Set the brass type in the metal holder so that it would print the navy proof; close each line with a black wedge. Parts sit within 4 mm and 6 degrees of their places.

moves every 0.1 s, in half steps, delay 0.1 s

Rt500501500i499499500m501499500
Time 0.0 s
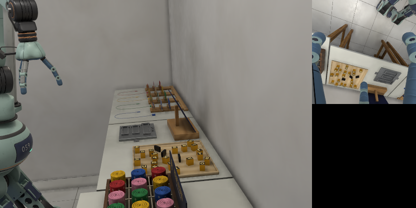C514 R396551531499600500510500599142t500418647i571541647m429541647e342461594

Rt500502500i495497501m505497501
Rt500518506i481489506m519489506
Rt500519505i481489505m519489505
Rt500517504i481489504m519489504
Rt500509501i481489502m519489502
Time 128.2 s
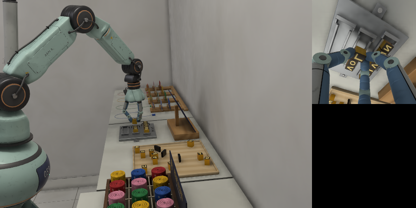C514 R473616627500600500600500506014t500473646i508506647m493506648e429497576

hold
R502498498
hold
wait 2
R500508500498498498500
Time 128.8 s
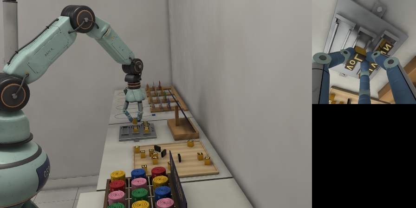C514 R473616627500600500600500506014t500473646i508506647m493506648e429497576

R500518500
R500522500498500498500
R502520498
R500518500
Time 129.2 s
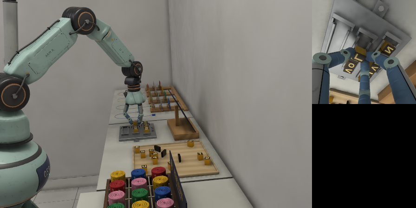C514 R474620627502600499600498506014t500473646i508506647m493506648e430500577

R500516500
R500512500
R500508498
R501506496
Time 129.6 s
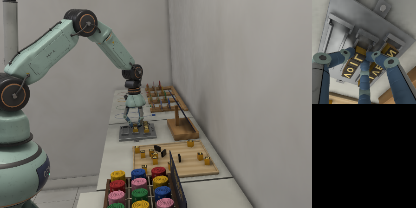C514 R474623626502600499600498506014t500473646i508506647m493506648e431501578

R501504494
Rt500501500i498497498m499496498
Ri498496498m498495498
Ri497494497m498493497
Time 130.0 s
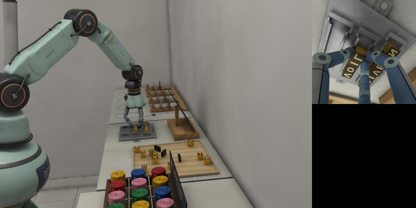C514 R474623626502600499600498506016t500471647i507505647m493505647e431501578

Rt500506499i497493497m499492497
R498500500t500493500i497493498m500492498
Rt500485499m501493499
Rt500485498m502494501
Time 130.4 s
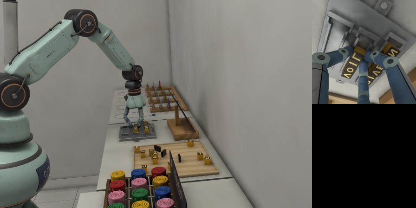C514 R474623626502600499600498506018t500464648i507502646m492502645e431501578

Rt500489499i497497500m503495501
R496502499t500501500i497499500m503498501
Rt500505501i497502500m503500500
Rt500506501i497503498m503501498
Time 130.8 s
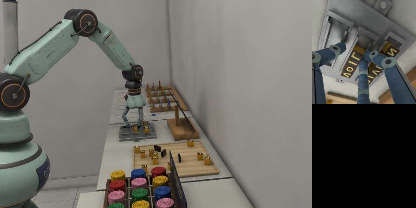C514 R474623626502600499600498506021t500458647i507503648m494503648e431501578

Ri498503498m502503498
Rt500502500i499501499m499503498
Ri500499500m500500499
Rt500502500i500499500
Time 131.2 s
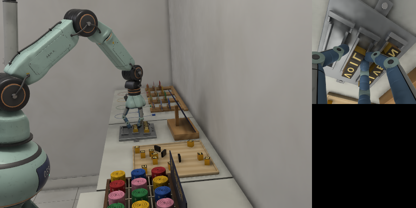C514 R474623626502600499600498506022t500461647i507505647m493506647e431501578

Ri500498500m500498500
Ri501497500
Ri501496499
R504502501i501496499m501498500
R506498499i500496499m501497500
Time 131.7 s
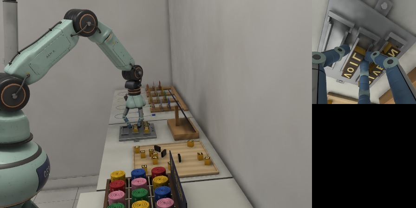C514 R474623626502600499600498506021t500462647i507504647m493505647e431501578

R506488499t500500499m501497499
R503478494500504500500i498500499m501499499
R501474468500522500500i497503500m500501500
R501478435500544500500i498503500
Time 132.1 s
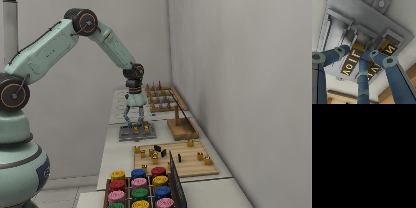C514 R475620625502600499600498503019t500463647i508501646m493502646e431498575

R503486399502568502500i499502500
R504496377502586502500i500501500
R504500367500592502500
R503500363500594500500
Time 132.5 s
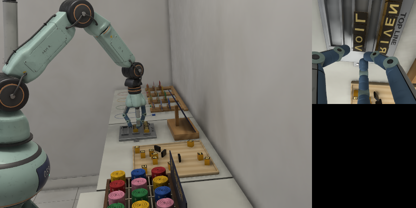C514 R475618602501600500587499451020t500463646i507504647m492504647e431489562

R503500363500594500500
R503500363500594502500
R502504368500592502500
R502506381500584500500
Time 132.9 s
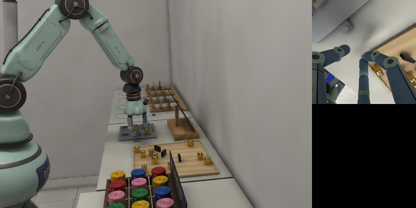C514 R476618569500600501527501404020t500463646i507504647m492504647e431484547

R502510413498560500500
R502512452498534500500
R501508482498514500500
hold
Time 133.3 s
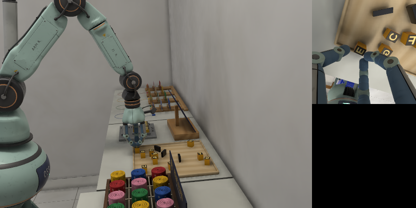C514 R476620557500600501497501400020t500463646i507504647m492504647e433483542

R500500500
hold
R500502500
R502506502500496500500
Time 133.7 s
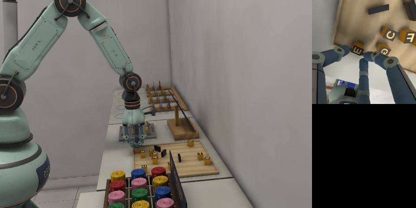C514 R476620556500600500496500400020t500463646i507504647m492504647e433483542

R502512502500492500500
R502518502
R500520500
R500516500
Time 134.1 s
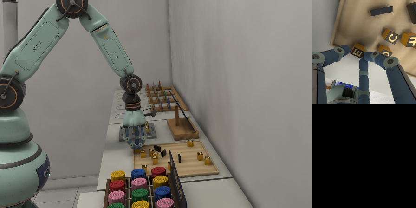C514 R477624557500600500500500400020t500463646i507504647m492504647e435485543

R500510500
hold
hold
hold
